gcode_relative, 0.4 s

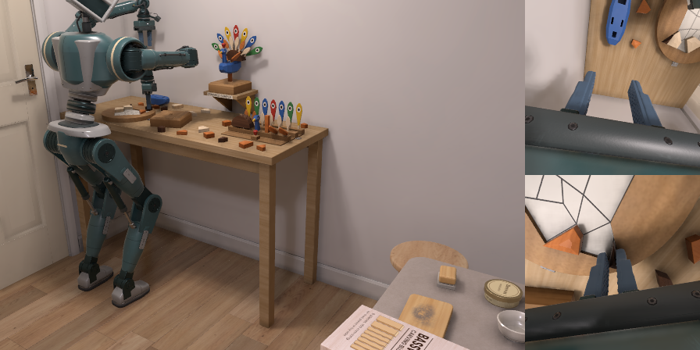R 376 27 42, 0 0 -100, 75 66 0, 12. L 557 201 319, -1 0 -100, -100 2 1, 45. Base. Camera -1432 -1836 643, 78 51 -36, 55 -84 0

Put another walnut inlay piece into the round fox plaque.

T1 G91 G1 X1.7 Y-1.0 Z-6.1 A0.0 B0.0 C0.0 S9.5
